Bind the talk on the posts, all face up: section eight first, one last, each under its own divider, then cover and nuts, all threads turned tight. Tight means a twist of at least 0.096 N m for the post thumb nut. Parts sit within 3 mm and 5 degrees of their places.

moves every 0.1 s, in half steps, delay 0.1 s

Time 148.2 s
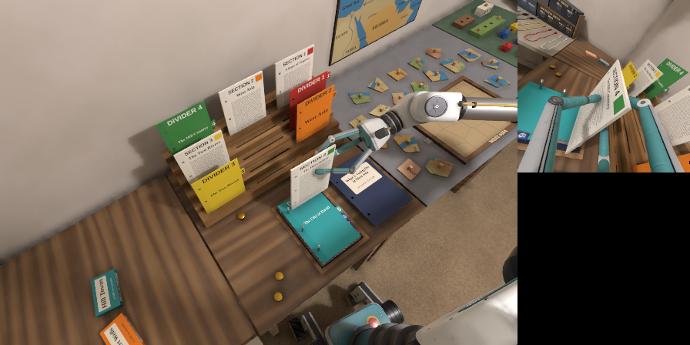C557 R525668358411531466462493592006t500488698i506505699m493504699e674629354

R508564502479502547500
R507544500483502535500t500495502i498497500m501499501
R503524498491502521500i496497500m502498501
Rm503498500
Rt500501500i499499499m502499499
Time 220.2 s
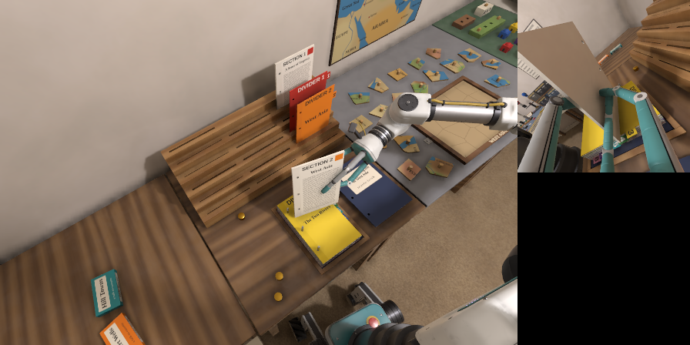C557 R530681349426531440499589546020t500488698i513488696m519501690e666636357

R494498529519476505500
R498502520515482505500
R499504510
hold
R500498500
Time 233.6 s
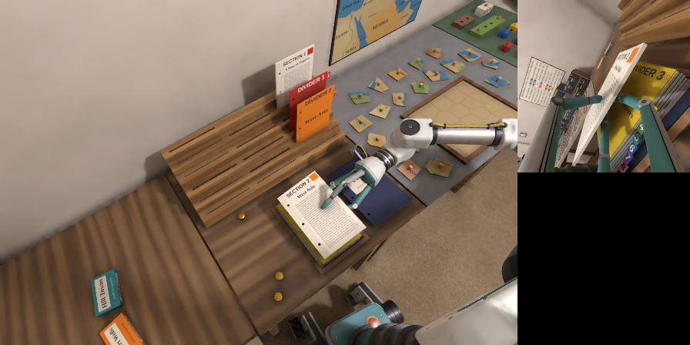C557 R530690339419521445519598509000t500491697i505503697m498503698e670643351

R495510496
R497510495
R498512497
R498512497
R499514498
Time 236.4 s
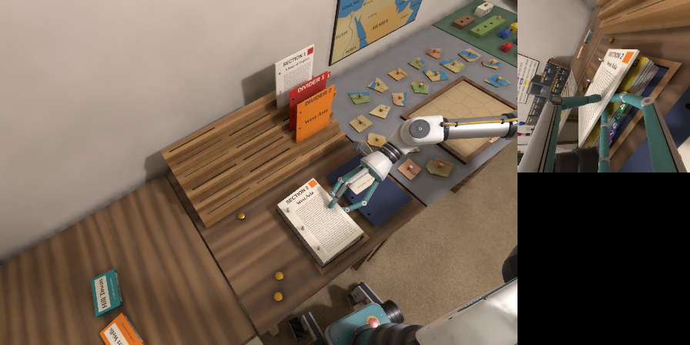C557 R538697343427547451540588524009t500488698i510506697m493506698e673634353

R552470534514500485500t500501499m501499500
R539438531509498492500
R520408526509496499500t500497501i501501502m495503501
R500392532523484508500t500496502i503502502m493503501
R489392545538474517500t500496502i503502502e497464511
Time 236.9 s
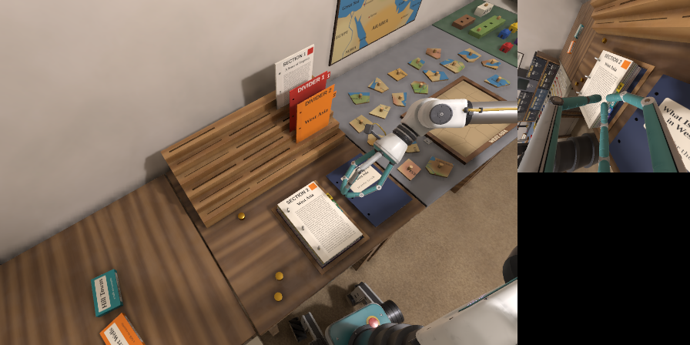C557 R547687351432558455547582534011t500487698i511506698m491507699e679624351

R484400560552464523500m497501501
R483408566562460527500t500498501
R483414566564456527500t500499500i501501500m499500500
R484416567565456529500
R484416567565456529500
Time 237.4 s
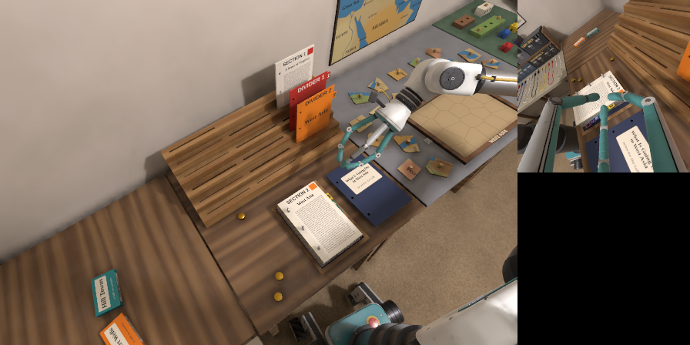C557 R544668364432563461520566572019t500484699i514508699m486508699e677618354

R483418570565458529500
R484418572565458529500
R480422581565458529500
R473434601562458527500e455496531
R467450623558462524500e438498541
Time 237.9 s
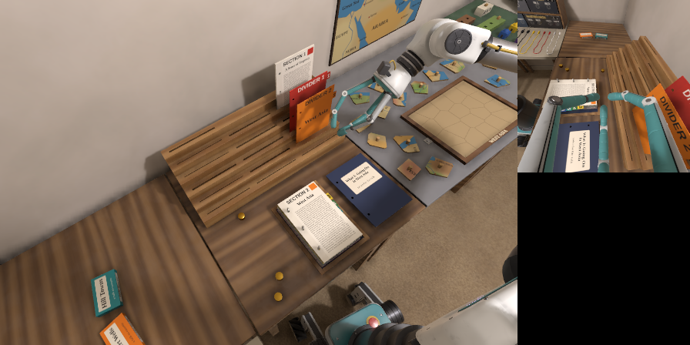C557 R541651381430564470483526595019t500484699i514508699m486508699e672616358

R461466640551466521500
R461480640543472519500
R466486617533480513500
R477492585524486509500
R488494546
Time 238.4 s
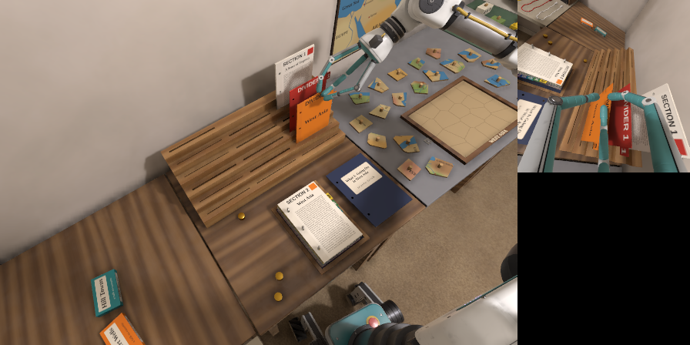C557 R533645408427563474461492592019t500484699i514508699m486508699e656617367

hold
R498496504
hold
R498498497
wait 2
R498510497
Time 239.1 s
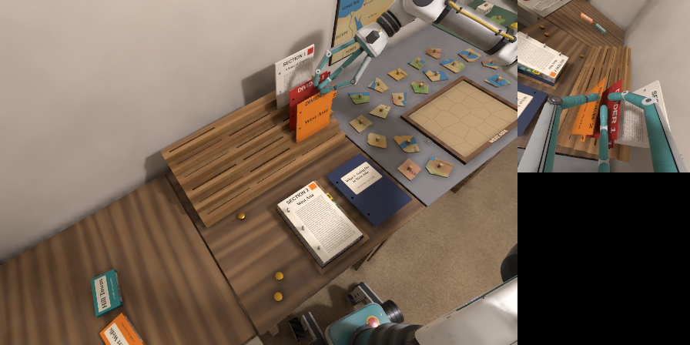C557 R532645413426563476459487590019t500484699i514508699m486508699e652618369

R497524499501500502500
R496536500
R496540500
R495536499
R496530498t500502500i498499500m502499500
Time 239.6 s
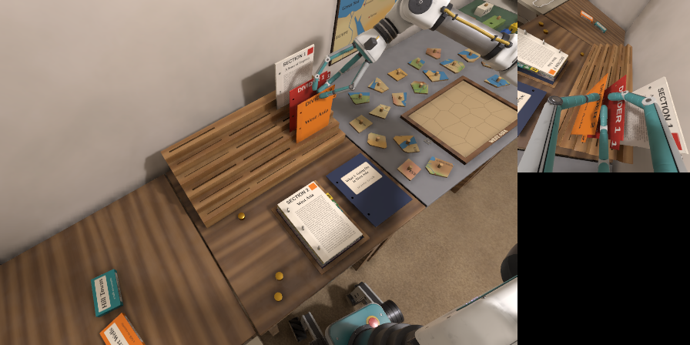C557 R532650413426563476459487590019t500484699i514508699m486508699e652620369

R498518497t500504500i497498500m504498500
Rt500504500i497498500m504498500
Rt500504500i497498500m504498500
Rt500504500i497498500m504498500
Rt500504500i497498500m504498500
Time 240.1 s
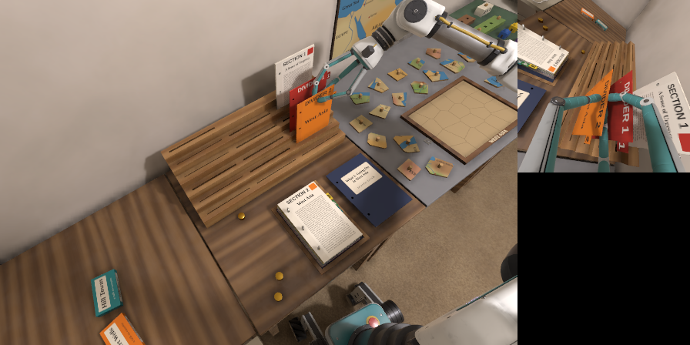C557 R531655413426563476459486590010t500489699i511506699m491506699e652622368

Rt500504500i496498500m504497500
Rt500499500i496498500m504497500
Rt500499500i496497500m504497500
Ri496497500
Rt500504499i496497498m505497498
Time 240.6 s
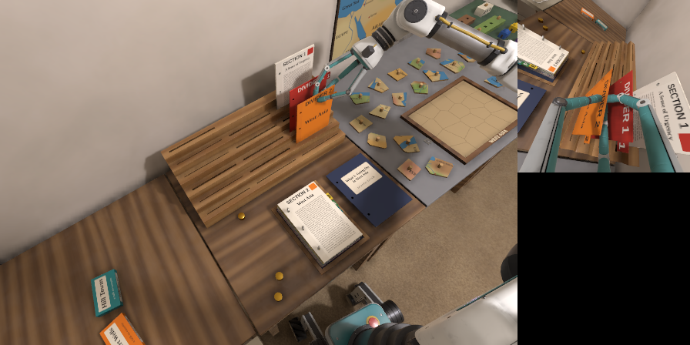C557 R531655413426563476459487590003t500490700i506503700m495503700e652622368

Rt500512495i486492493m515491492
Rt500519492i478487488m524486487
Rt500521492i475486487m526485486
R499494498t500519492i476486487e500492500
R499478498
R499454498m525485486
R500416496
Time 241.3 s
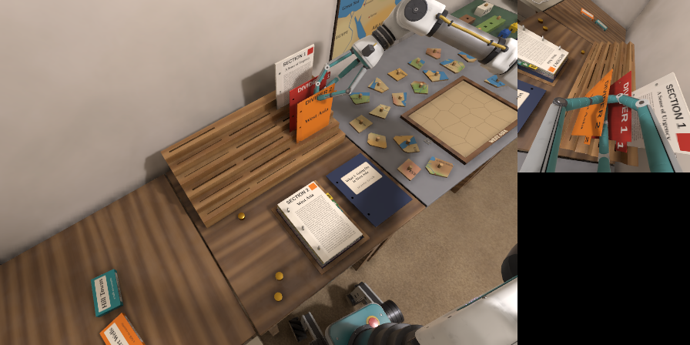C557 R531653413426563476459487590000t500493698i504503699m497503699e652621368

R496388489
R486394455
R473420418
R462462383e531488489
R457492366e538496485
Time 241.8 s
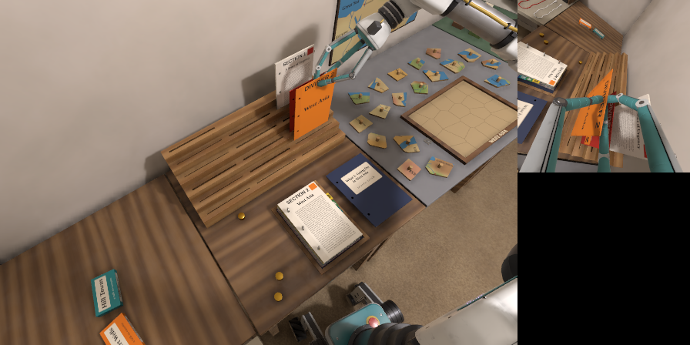C557 R529635406426563476459486590000t500493698i504503699m497503699e652614369

R455512355e533504485
R459520353
R471526355497500499500
R486532360496500498500
R502536372
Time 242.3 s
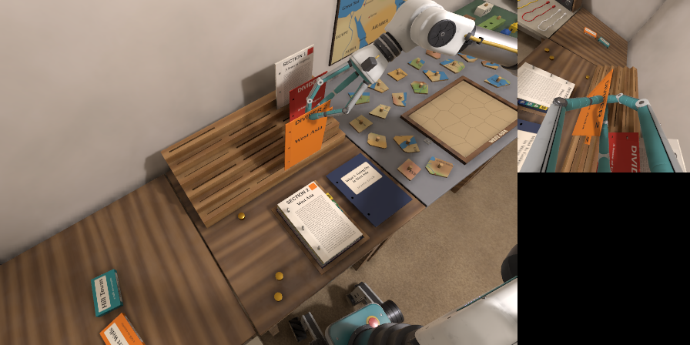C557 R521638377426563476460487591000t500493698i504503699m497503699e658615366

R510538386495498499500
R510538418
R506538450
R501534478499500498500
R498530489
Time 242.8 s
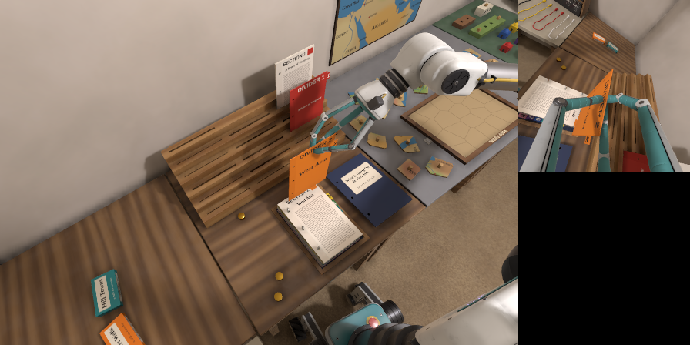C557 R523647358427563474459490591000t500493698i504503699m497503699e664618363

R499520494t500513495i483490491m518489490e509500495
Rt500504499i495497497m505497497e507498496
Rt500497501i503502500m495502500
Rt500497501i504502500m495502500
Rt500497501i504501501
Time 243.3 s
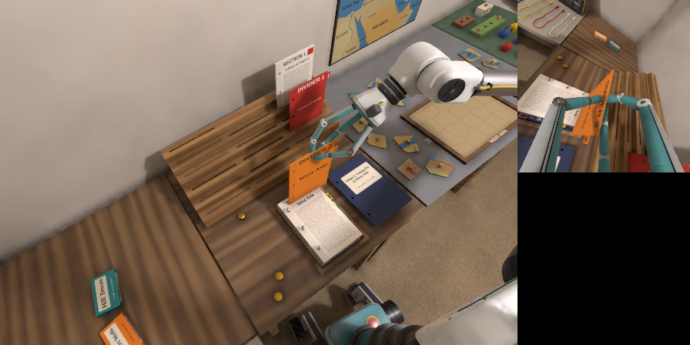C557 R523650357427564474459490591001t500492699i505504699m495504699e665619363

R499498498498500501500
R499508498497498506500
R503520501492498514500t500501500
R508544502484496528500
R512562505476496542500
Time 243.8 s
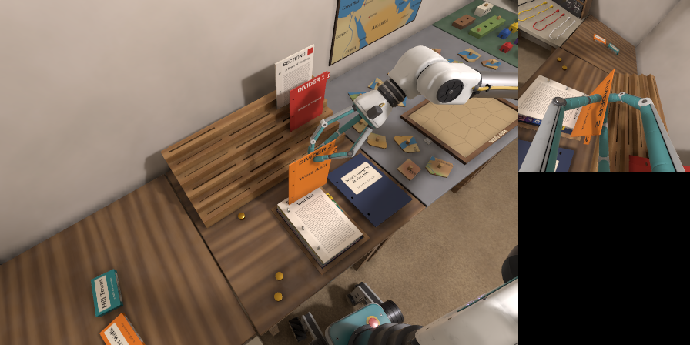C557 R523651357426561472459490591008t500489700i509505700m491505699e666620362

R516580507470494552500
R515586510469496555500
R512588509469496555500
R508582507471496554500
R506566503476496546500
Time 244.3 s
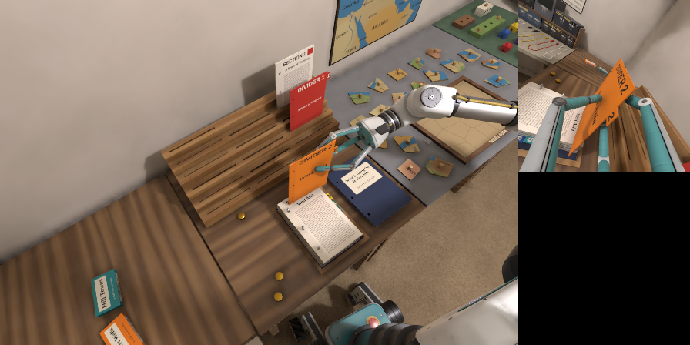C557 R525666359411522460458495590008t500490700i509505700m491505699e673637352

R505546501482496533500t500503500i497499500m502499500
R503524498490498519500t500505500i495498500m504498500
Rt500505500i495497500
Rt500500499i495496499m499500500
Rt500506498i494495497m504496498
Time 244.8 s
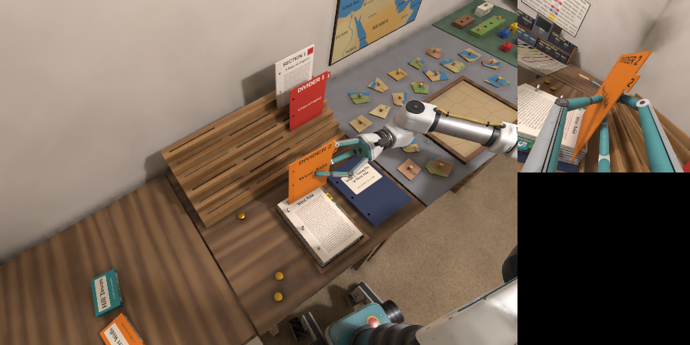C557 R526673359410500457457497590003t500492700i506505700m494505700e669653346

Rt500514494i485490492m514490493
Rt500521491i477485487m524486488
Rt500521490i476485486m524485487
Rt500520492
Ri477485487
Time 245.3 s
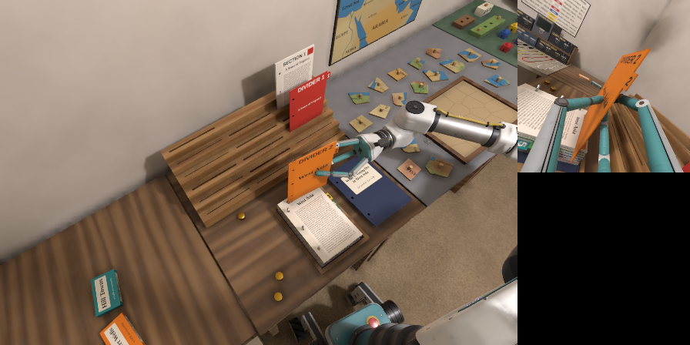C557 R526673359410501457457496590000t500495698i504504699m496504698e669653346

R499498498
R501490497496500498500t500520492e504502495
R503484494489502493500e509500492
R507488484472502479500e518490492
R511496475457504465500
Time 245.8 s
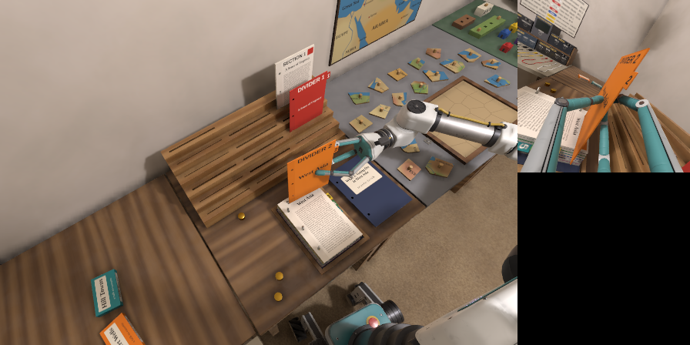C557 R526672359410501457457501590000t500494699i504504699m496504698e669654345

R513508471444504456500
R517512469438506453500
R517514469435506452500
R517514469434506450500
R517516469434504450500i477485487
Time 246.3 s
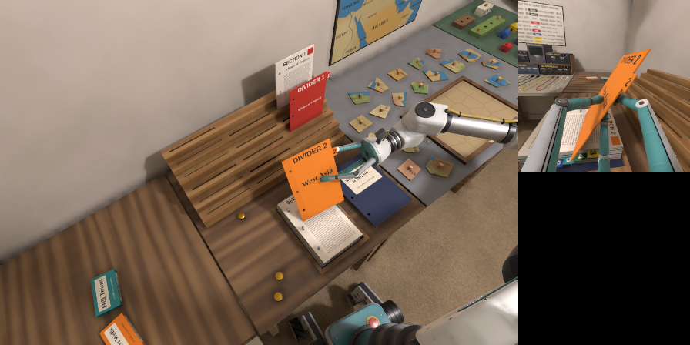C557 R529674354410511458466544583000t500494699i503504699m496504698e675646346

R515516470434504450500
R515518470434504450500e505462516
R515518470436506449500
R515518470436506449500
R512518470437504451500
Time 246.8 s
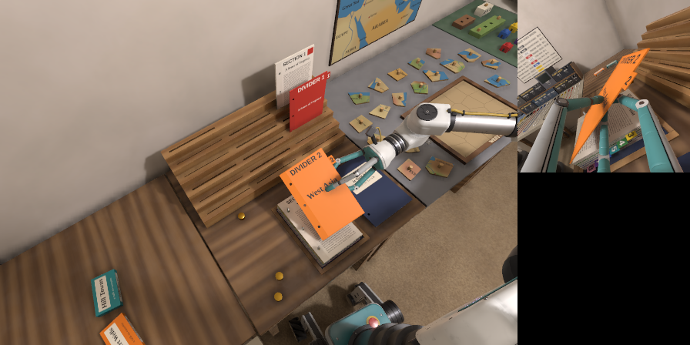C557 R533679347415522452496587549000t500494699i503504699m496504698e676638349

R497518463444504459500
R480520461455504466500
R472522463474502478500
R475526473
R485518486
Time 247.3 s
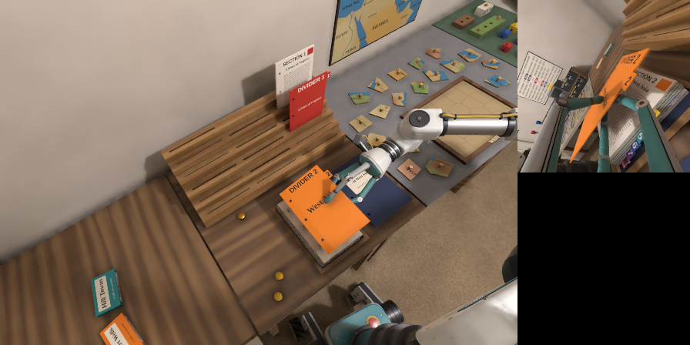C557 R532684341420526446520596518000t500494699i503504699m496504698e673636352

R492510493499500498500
hold
hold
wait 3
R501504497499500503500
R502510496
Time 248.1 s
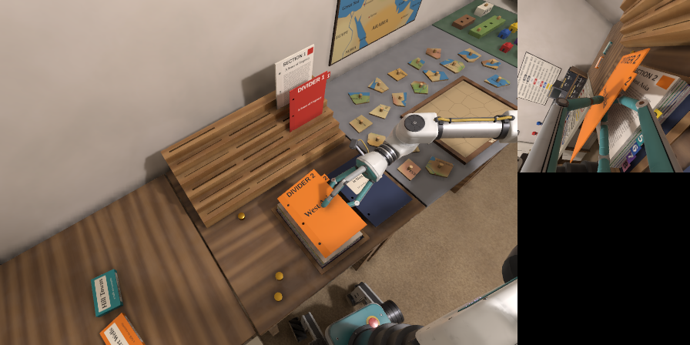C557 R530686339420527446521596516000t500494699i503504699m496504698e671638353

R502516496499500505500
R502518496499500505500
R500516496
R497514495
R497512495
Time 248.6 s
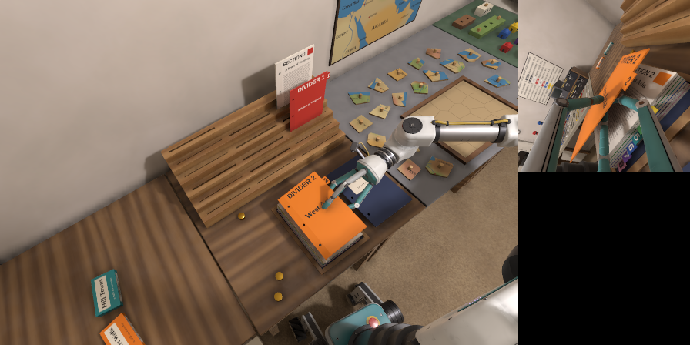C557 R531689339420524445518597515000t500494699i503504699m496504698e671640352

R498512497
R498516497
R499516498
R499512498
R499506498
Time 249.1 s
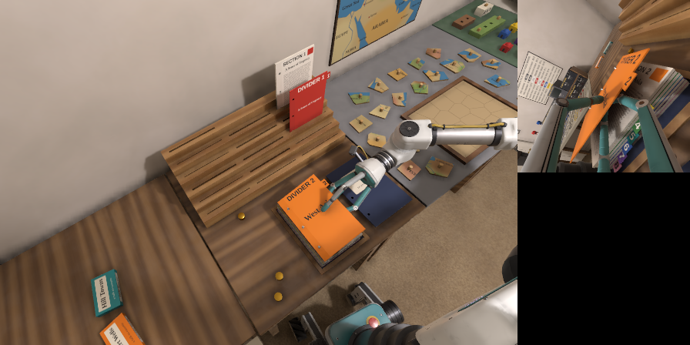C557 R531693339420523445518597515000t500494699i503504699m496504698e670642352

hold
hold
hold
R498494497503500494500
R497490495507500489500e503470512
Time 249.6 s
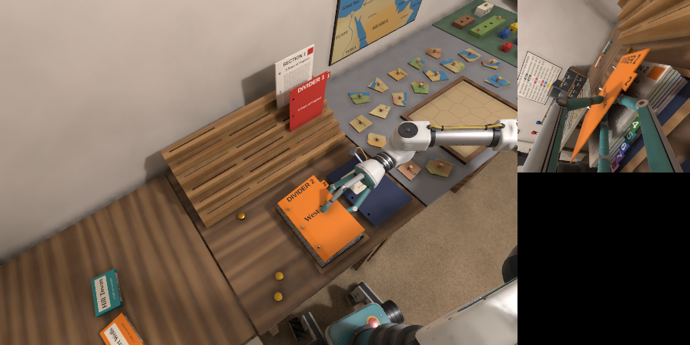C557 R531694339420524445518597515000t500494699i503504699m496504698e670643351

R497486495512500484500
R497486495512502484500t500515494i482488491m518489491
R498490497509502488500t500505498i494496497m506496497
R498494497t500499500i501500500m499500500
Rt500499500i501500500m499500500
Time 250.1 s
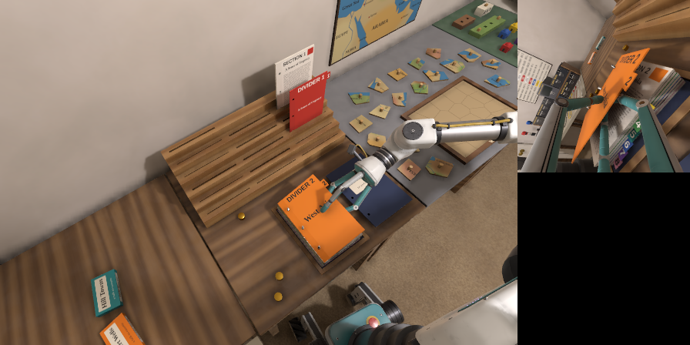C557 R530693338422535448527594521000t500494699i504504699m495504699e670636354

Rt500499500i501501500m499500500
Rt500498500i502501500m498501500
Rt500495500i506503500m495502500
Rt500495500i506502500m494502500
hold
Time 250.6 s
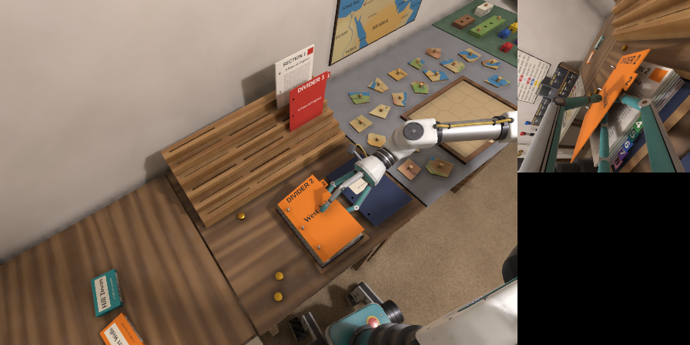C557 R530693338422535448528594522008t500489699i508507699m492506699e670636354

hold
hold
Rt500499500i501499500
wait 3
R509500504503500494500t500498500i502501500m498501500
R522500510506500487500
R534502519511502482500m499501501
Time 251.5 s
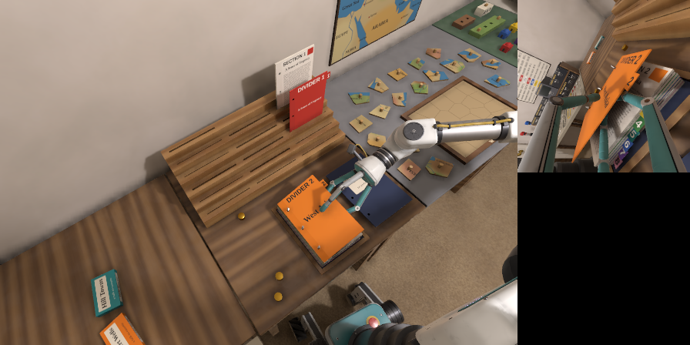C557 R531693338422536448529593522018t500485699i513508700m487508699e670635354

R544502523513502479500
R547504526514502476500
R549502529514502476500
R552494530511502480500
R551480533508502486500
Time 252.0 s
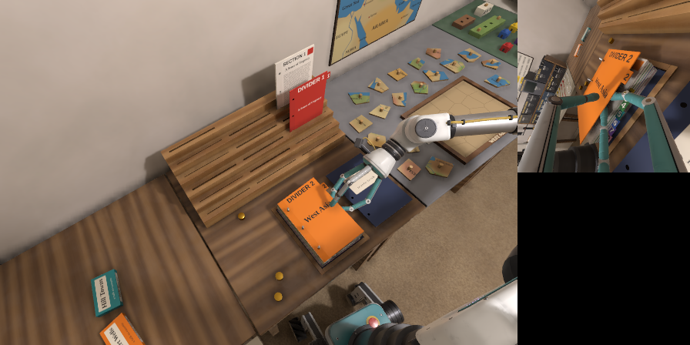C557 R539695343427549452541587528021t500483699i514509700m486509700e675628353

R539448528505500493500
R521416525505498497500
R502394531517488506500e512458500
R491386544533478513500
R486390559546468520500
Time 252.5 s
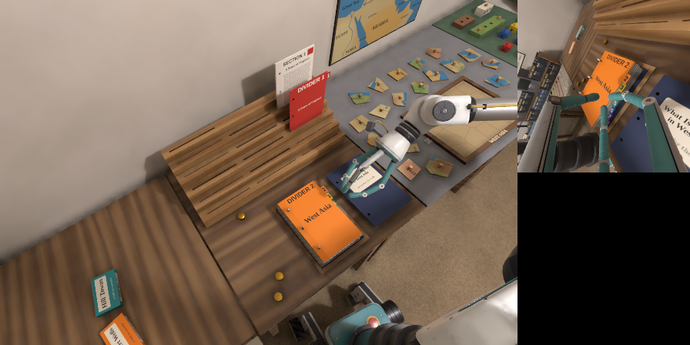C557 R547684351431558456546582534021t500483699i514509700m486509700e680621351

R482394568555464523500
R481398571559460526500
R480400574562460527500
R483400575563458528500
R481400576564458527500
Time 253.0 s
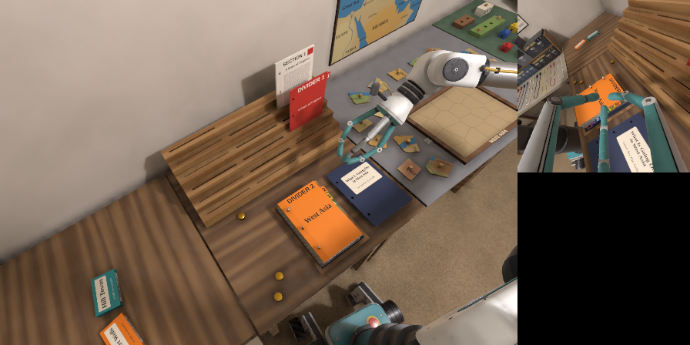C557 R544663365432562461520567572021t500483699i514509700m486509700e676615355

R477400585563460526500e467480526
R471404593561460525500e455482533
R462416610552466523500e436486542
R452428620544470521500e419494547
R445442629538476517500e405492551
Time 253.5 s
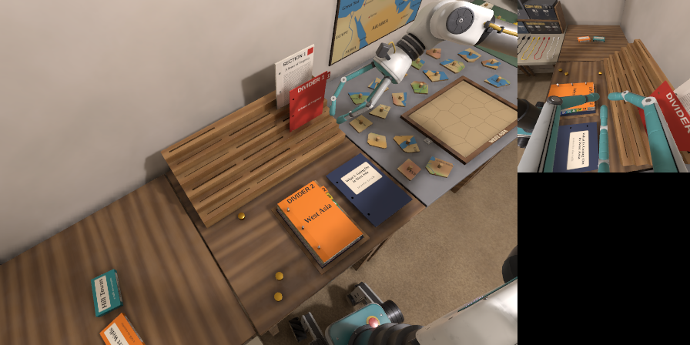C557 R539643385430565469486530594021t500483699i514509700m486509700e668611362

R440448632534480515500e393490551
R439452635532482511500e382486548
R439454635530482512500e371480545
R439452635530482512500e360470537
R443456628528484512500e353460530
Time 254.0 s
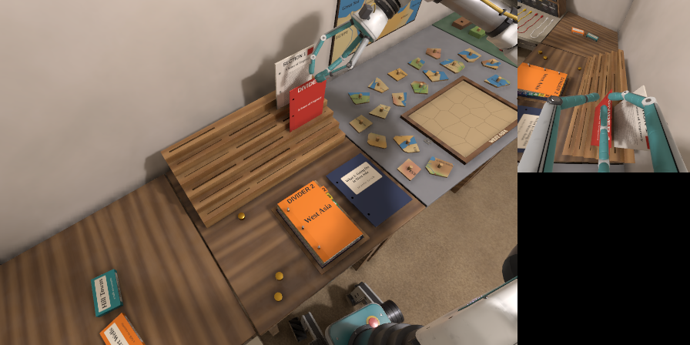C557 R527632414428564473468504595021t500483699i514509700m486509700e644609372

R454464603524488509500
R466474573517492506500
R481484539512496505500
R493490516
hold
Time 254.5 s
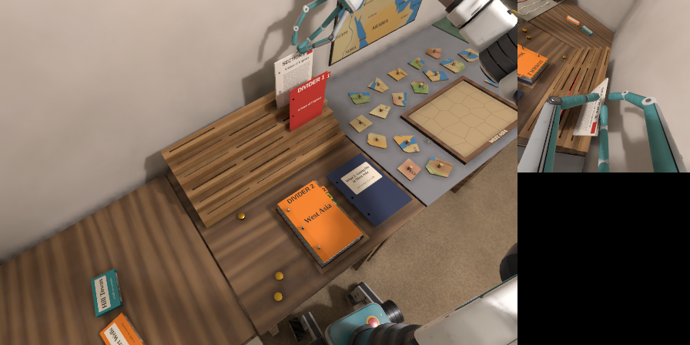C557 R518626434426563475459488590020t500483699i514509700m486509700e620601376

hold
hold
hold
hold
hold
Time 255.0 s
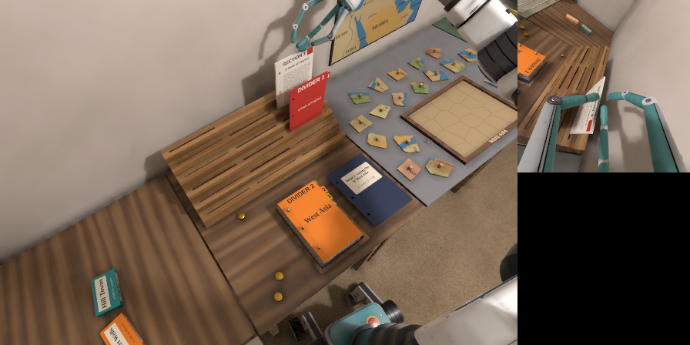C557 R518625435426562476459486590020t500483699i514509700m486509700e620601376

hold
R497510495
R496524493
R495538491
R496542493
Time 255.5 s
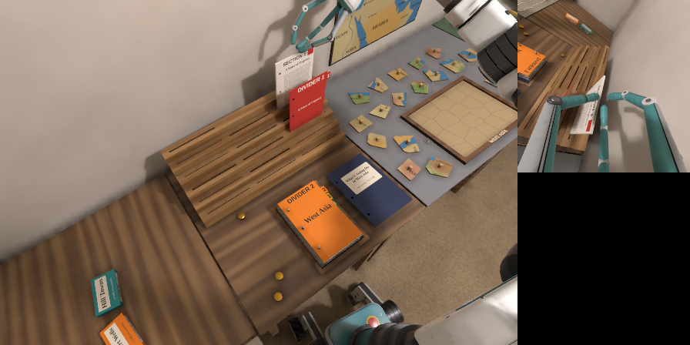C557 R517627435426562476460486590020t500483699i514509700m486509700e620602376

R496540493
R497530495t500502500i498498500m503498500
R497518495t500504500i496497500m505497500
Rt500504500i496497500m505497499
R500500496t500504501i496498500m505497500
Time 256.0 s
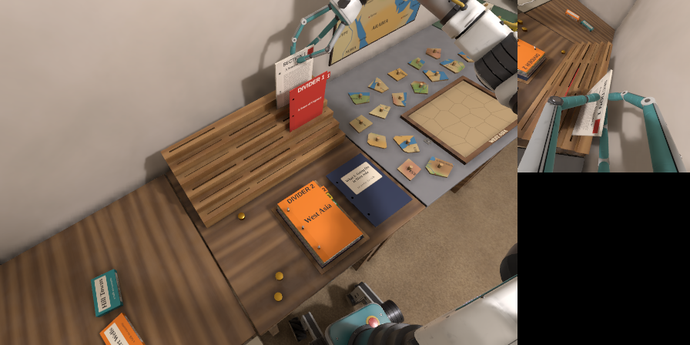C557 R517635435426562476460486590015t500486699i512507700m489507700e621607376

Rt500504500i496498500m504497500
Rt500505500i496498500m504497500
Rt500500499i495497500m505496500
Ri495497499
Rt500503499i498498499m502498499
